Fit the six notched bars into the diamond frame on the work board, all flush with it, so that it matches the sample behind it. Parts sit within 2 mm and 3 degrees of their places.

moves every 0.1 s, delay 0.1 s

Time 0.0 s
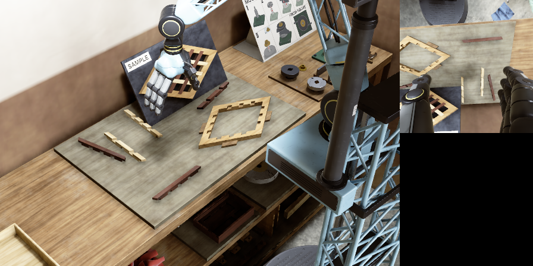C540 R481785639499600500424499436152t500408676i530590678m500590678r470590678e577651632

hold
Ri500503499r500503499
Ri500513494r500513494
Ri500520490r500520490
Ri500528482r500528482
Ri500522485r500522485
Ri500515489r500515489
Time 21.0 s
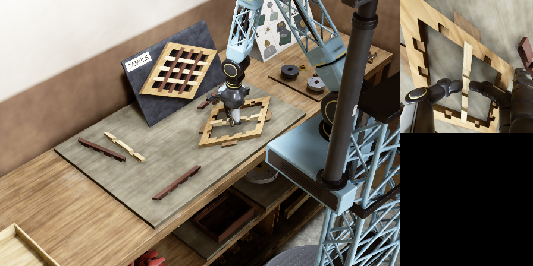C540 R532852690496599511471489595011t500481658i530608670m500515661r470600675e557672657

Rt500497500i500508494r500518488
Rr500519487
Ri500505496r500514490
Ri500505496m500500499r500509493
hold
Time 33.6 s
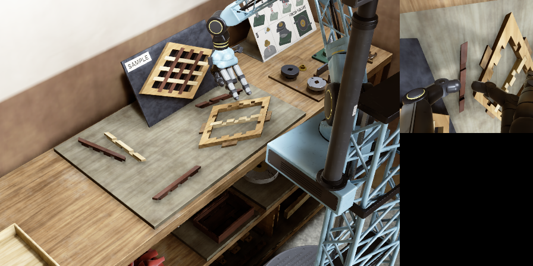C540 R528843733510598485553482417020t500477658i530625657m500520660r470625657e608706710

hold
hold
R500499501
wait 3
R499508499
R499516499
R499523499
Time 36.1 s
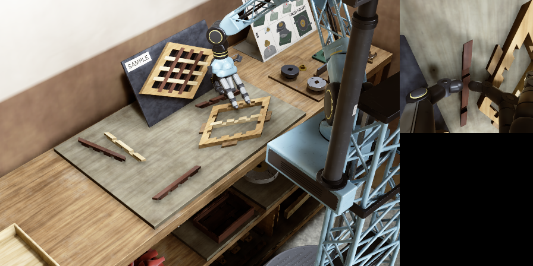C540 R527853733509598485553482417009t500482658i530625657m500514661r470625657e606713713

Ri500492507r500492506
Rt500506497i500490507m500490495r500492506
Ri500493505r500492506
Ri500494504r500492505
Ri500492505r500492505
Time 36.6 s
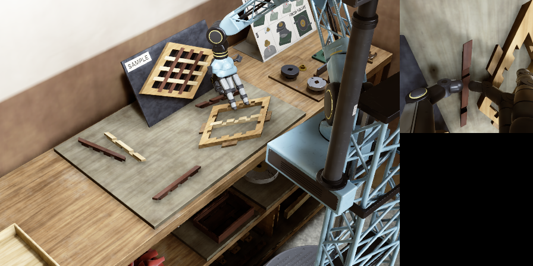C540 R527853732509598485553482417008t500482658i530611668m500513660r470613666e606713713

R501499501r500492505
R506496504r500492505
R514494509i500496502r500492504
R526493516i500496502r500493504
R537493523500502500500
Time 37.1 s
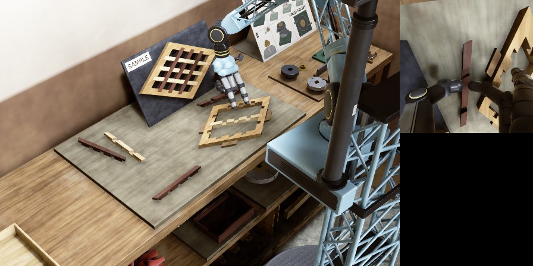C540 R530852734510598485553482417008t500482658i530603673m500513660r470601673e608712713

R543490526500509500500i500496502r500496502
R541485523500518500500
R526480509500529500500e525481489
R508478492500536500500i500498501e514475485
R496482477501539500500e503471483
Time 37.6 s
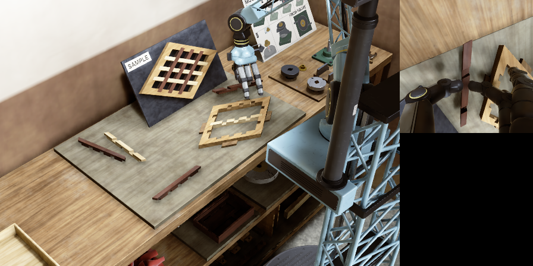C540 R548846745505598483532483407008t500482658i530599675m500513660r470595676e623706710

R493489468500539500500
R493495465500539500500
R494497465500540500500
R493498465500540500500
R493499465500540500500
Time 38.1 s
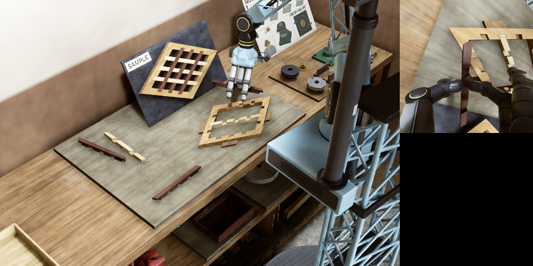C540 R545841730494599485463483409008t500482658i530597676m500513660r470595676e621690700

R493500465499539500500
R493499464500539500500
R493499464500539500500
R493499465500539501500
R493500468500536501500
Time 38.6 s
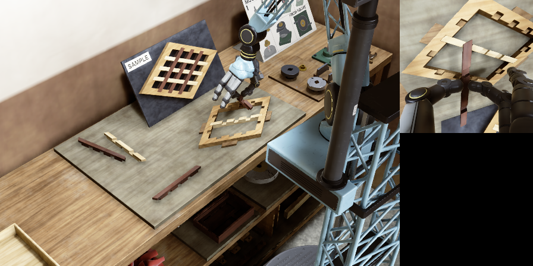C540 R541840712485599492412483455008t500482658i530597676m500513660r470595676e607675687

R494500471500532500500
R493501471500528500500
R493503470500525500500
R493505468500522499500e465492476
R494509472500514499500e470498483
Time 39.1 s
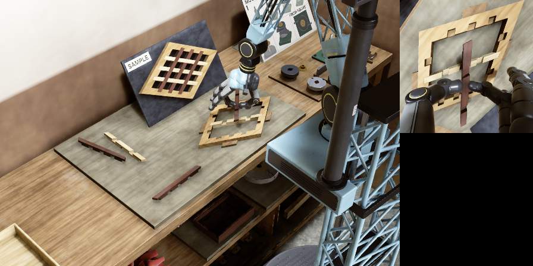C540 R538841696482598501402482510008t500482658i530597676m500513660r470595676e589667672

R495513479500506500500e474504492
R498512489500501500500
R500509496
hold
hold
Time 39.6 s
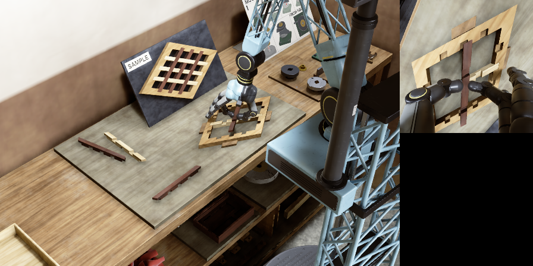C540 R536847687483598504404483523008t500482658i530597676m500513660r470595676e578668668

R500500501
hold
hold
hold
R500500499
R501500498
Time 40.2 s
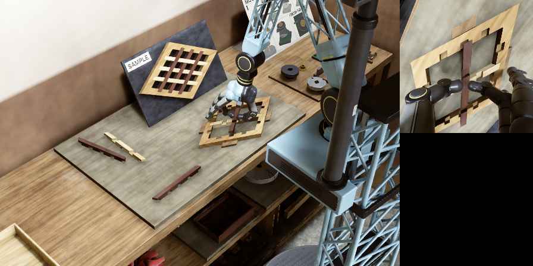C540 R536847687483598504404483522008t500482658i530597676m500513660r470595676e578668668

R502502497499500499500
R501504498
R500505499
R501506500
R502505500
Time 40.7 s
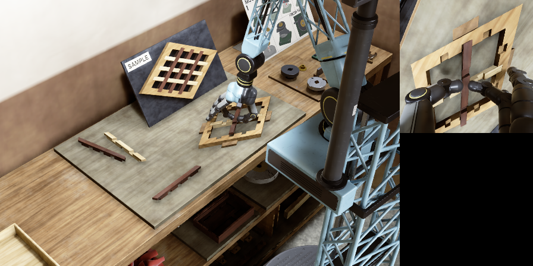C540 R536849686484599503404484523008t500482658i530597676m500513660r470595676e577669669

R500505500
R499505500
R500504500
R502504501
R501503501
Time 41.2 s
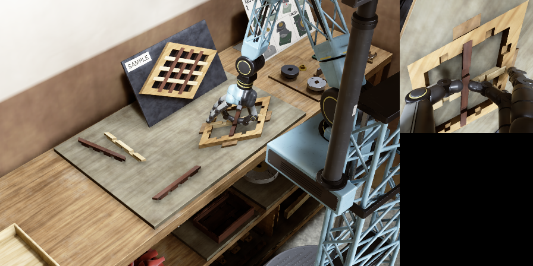C540 R536851686484599503404484523008t500482658i530597676m500513660r470595676e575671671

R500503501
R500503500
hold
hold
R500501500
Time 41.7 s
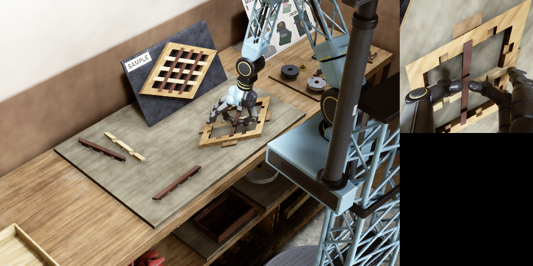C540 R536853686483599503404483523008t500482658i530597676m500513660r470595676e574672672

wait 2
Rt500504498i500499500m500494497
Rt500501500i500499500m500499500
Rt500499500i500501500m500501500r500499500
Ri500501500r500499500
Rt500498500m500502500r500500501
Rt500498500m500502500r500500501
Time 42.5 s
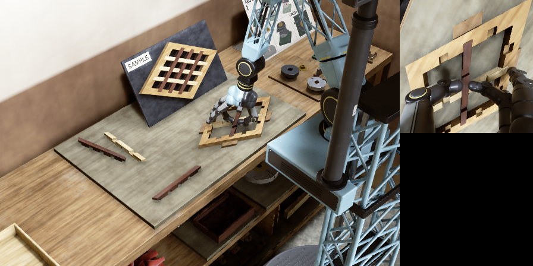C540 R536853686483599503404483523009t500481658i530598675m500514660r470596676e574672672

Rt500497500m500503500
Rt500499500r500500499
Rr500498500
Rr500500499
R500497500t500498500m500502500r500498501
R500489500i500511493m500504500r500506497
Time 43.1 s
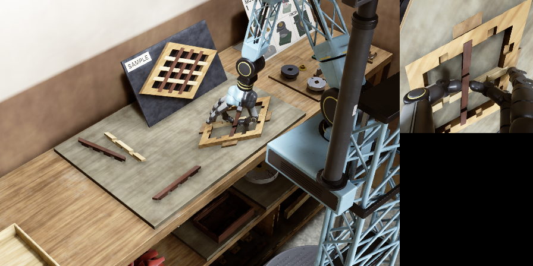C540 R536853686483599503404483523014t500479658i530598675m500517660r470597675e574672672

R494480498500499500500i500519488r500521488
R479473492500498500500i500520487r500520488
R461473487500494500500i500516489r500517488
R446482482500488500500i500509492r500511491
R438492479500482500500i500505495
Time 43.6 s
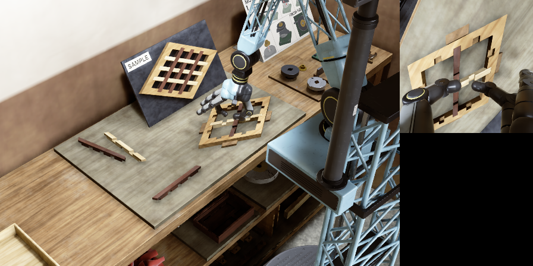C540 R528843684483599503403483519020t500477658i530619662m500521660r470616664e576666664

R435498478499479500500i500504496r500505496
R434499477499477500500i500505496
R435500478500477501500r500502499
R435501478500477501500i500505496
R434501477500477501500i500502498
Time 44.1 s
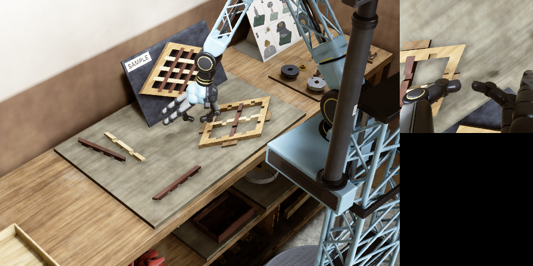C540 R496841672484599496403484483020t500477658i530623659m500521660r470624657e563671662

R434500478500478501500
R435500478500478501500i500501499
R435500477500478501500
R434500477500478501500i500503497
R436501478500481501500
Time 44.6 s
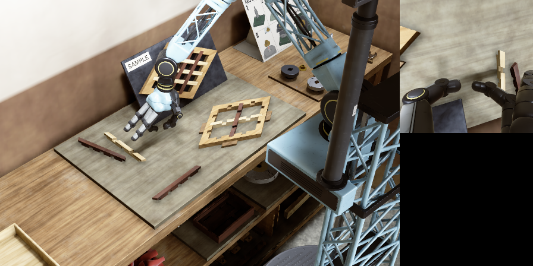C540 R462841660487599490418484446020t500477658i530623659m500521660r470623658e547685665

R441502480500487501500
R451504483500493501500
R467506488
R482507493
R493504498
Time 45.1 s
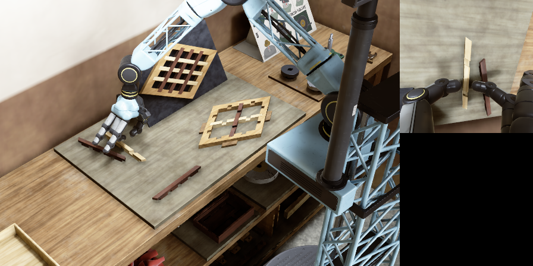C540 R436842650489599487431483430020t500477658i530622659m500521660r470623658e532700663

hold
R500500500500500501500
R501500500
R501502500
R503508500500500501500
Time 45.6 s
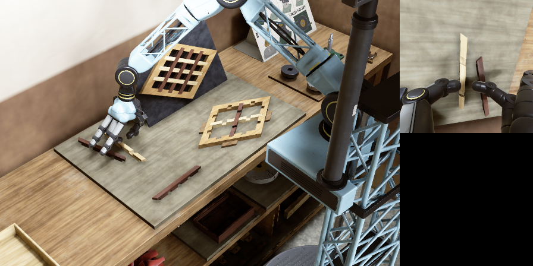C540 R433844649488599487431483430020t500477658i530622659m500521660r470623658e530702663

R504515499
R503521499
R502520499
R501515500
R501508501
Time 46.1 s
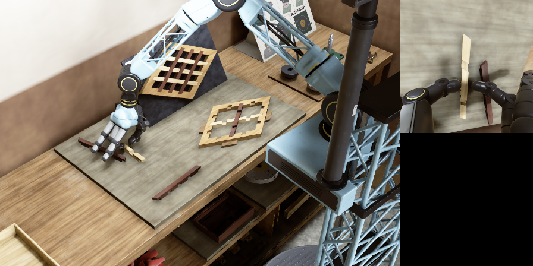C540 R434851649488598487431482430020t500477658i530622659m500521660r470623658e528705664

R500502500
hold
Rt500501500i500502498m500498500
Rt500505500m500495500
Rm500494500
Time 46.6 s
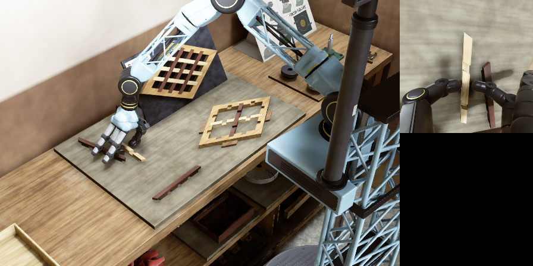C540 R434853649488598487431482430020t500477658i530622659m500521660r470623658e527706664

Ri500503497m500494500
Rt500504500m500494500
Rm500494500
Rt500504500m500494500
Rt500501498i500503497m500496497r500501499
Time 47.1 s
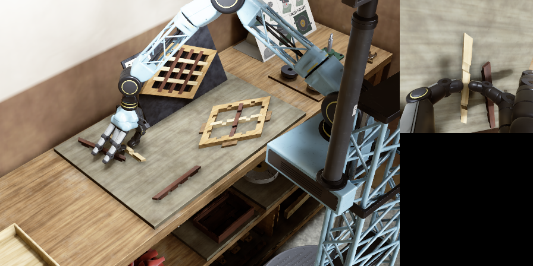C540 R434853649488598487431482430008t500482659i530621660m500514661r470623658e528706664

Rt500503497i500500499m500493495r500497502
Rt500505496i500496503m500490493r500493506
Ri500493505r500491507
Rt500507496i500494504m500489494r500493505
Ri500497502r500494504
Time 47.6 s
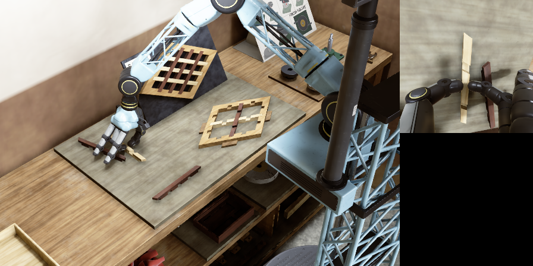C540 R434853649488598487431482430008t500482658i530615665m500513661r470617664e527706664

Ri500499500r500493505
Rr500492505
hold
R500493500
R501485499r500497502
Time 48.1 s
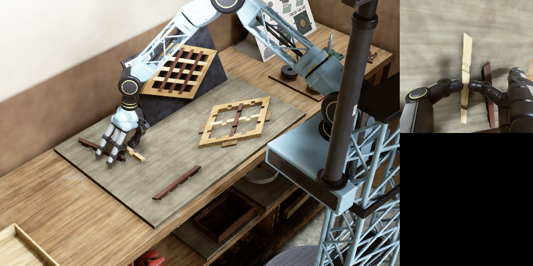C540 R434853649488598487431482430008t500482658i530603673m500513661r470606671e527706664

R501475492500505501500r500497502
R501471481500512500500
R500475472501523500500i500506496r500499500
R501485467501533499500
R501493467500537499500
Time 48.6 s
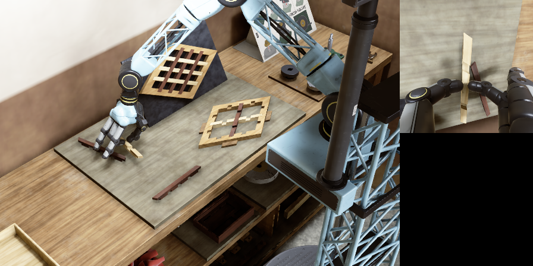C540 R434842642485598490420482442008t500482658i530602674m500513661r470601674e529695655

R501497468500536499500r500498501
R501500470500535499500
R500502470501534499500r500496502
R500505471501533499500
R500510472501533500500
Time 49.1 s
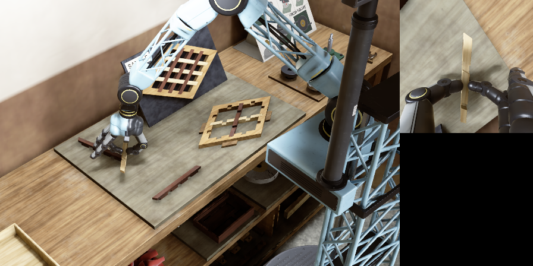C540 R435841626484599500401484502008t500482658i530603673m500513661r470599675e524687627

R500516474500533500500
R500523481500523500500
R500526490501511500500
R501522498501503500500
R500512499t500505497m500491495r500499500
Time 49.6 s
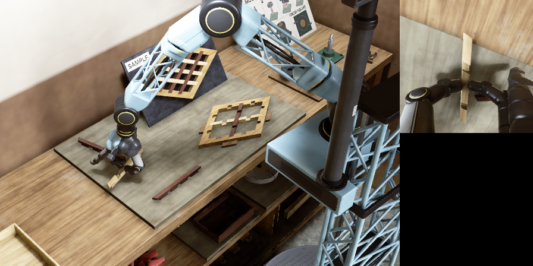C540 R435849616486599506412485545008t500482658i530603673m500513661r470597676e517691607

R501505500500500500500t500502499i500502499m500497498
Rt500499500i500501500m500501500r500501500
Rr500501500
Rt500498500m500501500
Rt500498500i500499500m500501500
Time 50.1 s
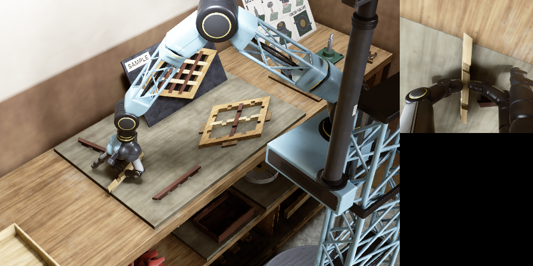C540 R435854615486599507413485546009t500481658i530603673m500514660r470598676e515693606

Rt500497500i500502499m500504500r500503498
Rt500495500i500508495m500508500r500510494
R500500500t500497500i500515490m500508500r500516491
Ri500510493m500504500r500516490
Ri500506495r500514490
Ri500505496m500499500r500510491
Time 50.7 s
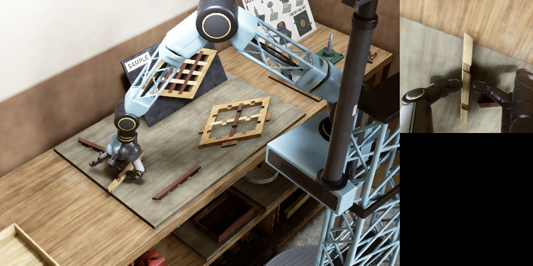C540 R435854615486599507413485546021t500477658i530614666m500522660r470613667e515694606

Ri500505496r500511491
Ri500507494
Ri500505496
R500499500i500505496
R500492500
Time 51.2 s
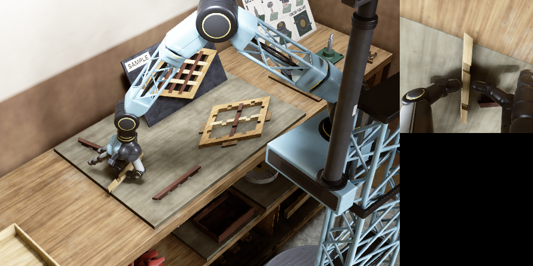C540 R435854615486599507413485546021t500477658i530618663m500521660r470623659e515694606

R500483500i500505496
R501470500i500504496
R501462500
R500464500
R500473500
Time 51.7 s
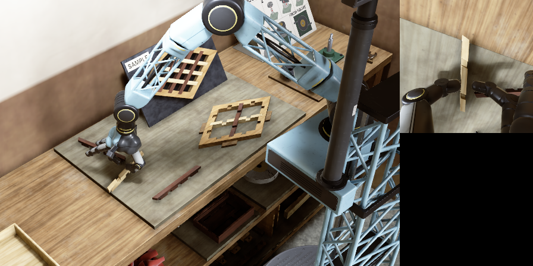C540 R435843615486599507413484546021t500477658i530623658m500521660r470624658e520687606

R500486500
hold
hold
hold
Rt500499502i500499501m500502502r500499500
Rt500486513i500492507m500515511r500493505
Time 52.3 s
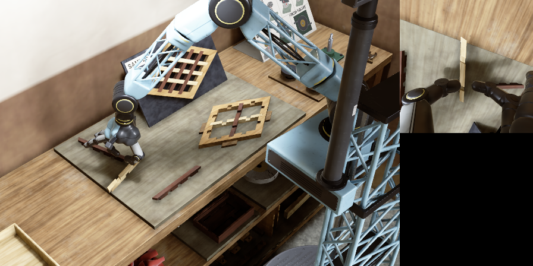C540 R435836615486599507413485546021t500477658i530624657m500521660r470624658e524683606

Rt500463521i500480515m500540520r500481513
Rt500441517i500474517m500554517r500481513
Rt500448508i500476514m500549507r500479511
Ri500482509r500488505
Rt500483497m500514498r500495501
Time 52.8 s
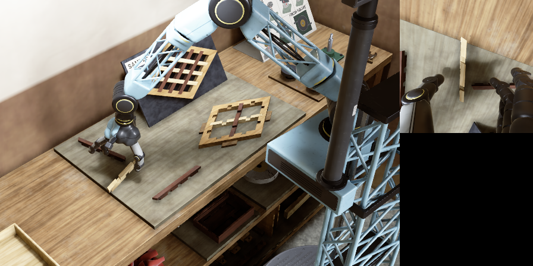C540 R435836615486599507413485546122t500427680i530600674m500572681r470597677e524683606

Rt500490497i500495502m500510498r500499499
Rr500499499
R500500500t500499498i500496500m500498499r500502496
R500500499t500505499i500493500m500491500r500501495
R499501498t500509500i500491500m500488500r500497495
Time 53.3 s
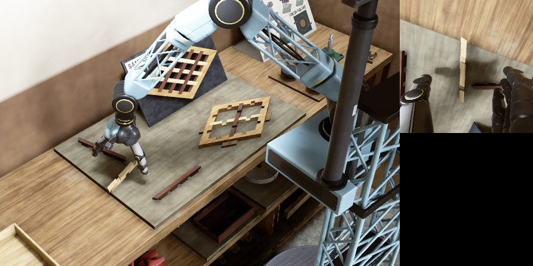C540 R435836615486599507413485546152t500409676i530589678m500589678r470583683e524683606

R499501498501500499500t500510500i500490500m500489500r500496497
R498501497502500499500t500510500i500490500m500490500r500494499
R498501496503500498500t500508499i500490499m500490499r500492499
R498501495504501497500t500507499i500489499m500489499r500490499
R497502494505501496500t500507500i500489500m500489500r500490500
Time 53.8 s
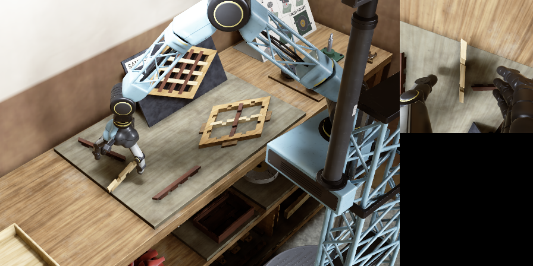C540 R434837614488599509412485546126t500423676i530574678m500571678r470576679e522684603

R496502493507500496500t500507500i500489500m500489500r500490500
R497502493508500495500t500508500i500489500m500489500r500490500
R497502493508500495500t500508500i500489500m500488500r500489500
R496502493508501495500t500509500i500489500m500488500r500489500
R496502494508501495500t500509500i500488500m500488500r500488500
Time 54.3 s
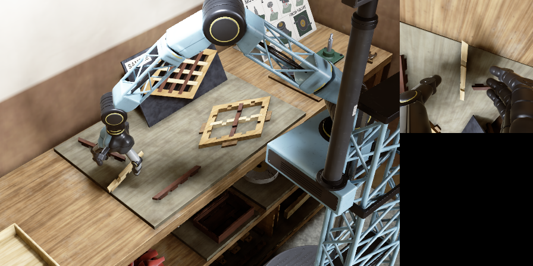C540 R433838611496598520412487545099t500432676i530557678m500555678r470560678e519689592

R496502492508501494500t500510500i500488500m500488500r500488500
R497502493508500494500t500510500i500488500m500488500r500488500
R497503493508500495500t500510500i500488500m500488500r500489500
R496502493508500495500t500510500i500488500m500488500r500488500
R496502492508500495500t500510500i500488500m500488500r500488500
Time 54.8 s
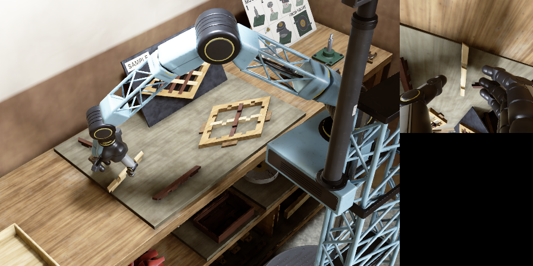C540 R431839608505594533411490544069t500445676i530540678m500537678r470543678e514697581

R496502494508501495500t500511500i500488500m500495500r500488500
R497503493508501495500t500512500i500495500m500495500r500488500
R497503493508500494500t500512500i500495500m500497500r500494500
R496503493508500494500t500512500r500495500
R496503494508501495500t500512500
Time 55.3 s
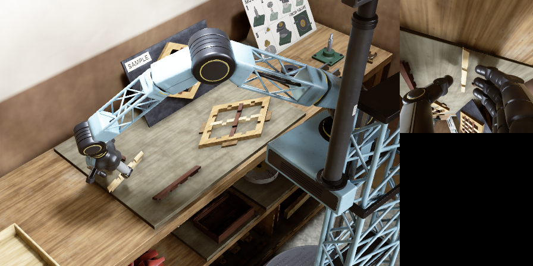C540 R429840604514588545410492544043t500460676i530527678m500526678r470527678e510707572

R497503493507501495500t500502499m500499500
R497502492507500495500t500504498i500497499m500497499r500497499
R497503492506500496500t500503500i500499500m500499500r500500499
R496503492504500497500t500504500
R496503493502500499500t500503501m500501501
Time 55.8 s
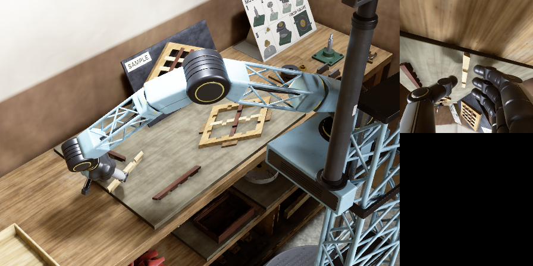C540 R428842600522580556410495544031t500469675i530524678m500523677r470523678e507718566

R497503494t500501500m500500501r500500501
R497502494t500504499i500498499m500498499r500498500
R498501494t500502500i500501500m500500499r500500501
R498502496i500501500m500501500
R498502496r500501500
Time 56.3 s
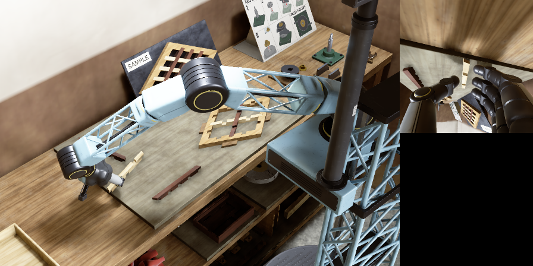C540 R426843597523579557410495544027t500473675i530523677m500523678r470523678e506722564

R498501497
R499501497
R500501498
hold
hold
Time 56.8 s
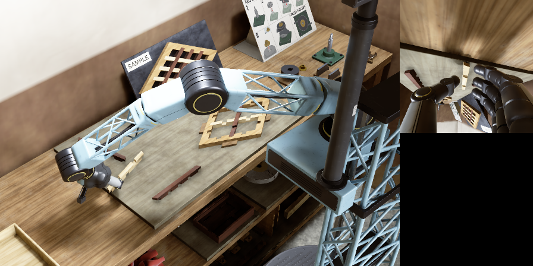C540 R425844595523579557410495544028t500473676i530524678m500525678r470524678e505724563

R500499500
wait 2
R501506500t500501500m500499500
R501513499t500504499i500499500m500498499r500498500
R501518499t500501500m500499500r500499500
R501518499500499500500t500502500m500499500
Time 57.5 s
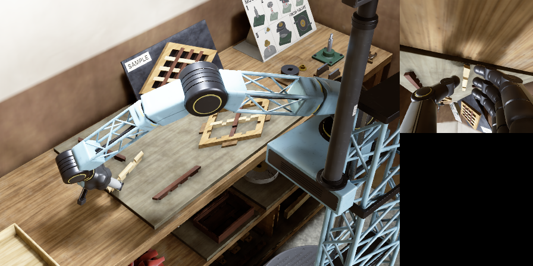C540 R425846595523579557410495544027t500474676i530524678m500524678r470524678e505726563

R502514500t500499500
R501509500
R500503500500500500500
hold
hold
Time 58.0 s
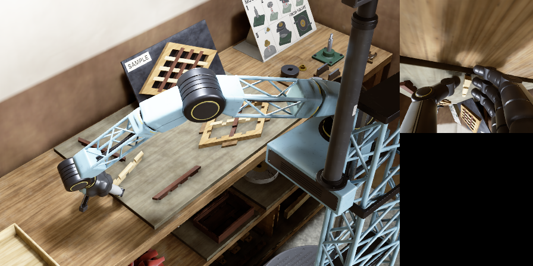C540 R426852595523579557410495543026t500474675i530524678m500523678r470523678e504730562

Rt500501500i500499500m500498500r500499500
Rt500504500i500496500m500495500r500495500
hold
Rt500504500i500496500m500495500r500495500
Rt500504500i500496500m500495500r500495500
Rt500504500i500496500r500496500
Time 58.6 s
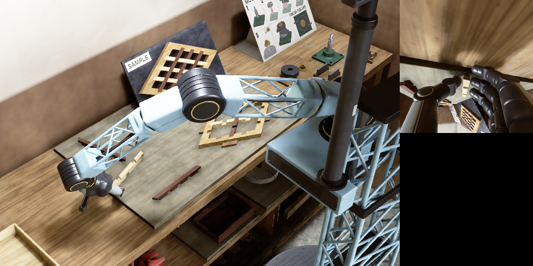C540 R426852595523579557410495543018t500478675i530520678m500519678r470519678e504730562

Rt500504500i500496500m500497500r500497500
Rt500499500i500501500m500499500r500501500
Rt500506498i500498499m500495498r500497499
Rt500513495i500495498m500491497r500494498
Rt500516493i500493497m500490496r500492497
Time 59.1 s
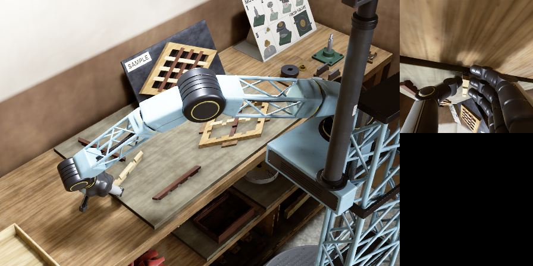C540 R426852595523579557410495543012t500481675i530516677m500516678r470515678e504730562

Rt500514494i500494498m500489496r500493498
Rt500511496m500487496r500496499
Rt500508497i500499500m500486495r500499500
Rt500506498i500500501
R500498500499500500500t500505499i500501501m500488496r500501501
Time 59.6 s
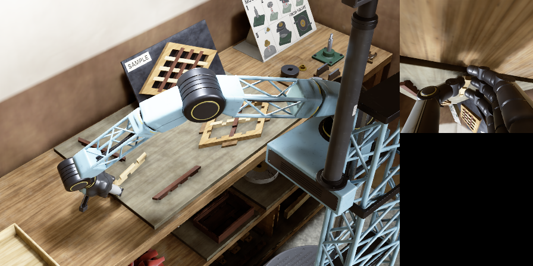C540 R426852595523579557410495543010t500485674i530510675m500519679r470507675e504730562

R500488501494500503500t500504499i500501501m500489497r500502501
R500478501491500506500t500503499i500501501
R502478503497500502500t500503499i500502501m500490497r500502501
R505488503507500496500t500502500m500491497r500502501
R504497502513500492500t500501500i500502501m500492497r500502501
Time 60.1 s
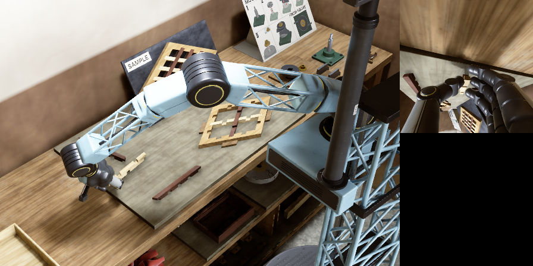C540 R426845596520583553410494543011t500483675i530511677m500518679r470509676e506720565

R504497502514501492500r500502500
R504497503510501495500t500501499i500502500m500493497r500502500
Ri500502500
Rm500494498
Rt500504499i500501500m500493498
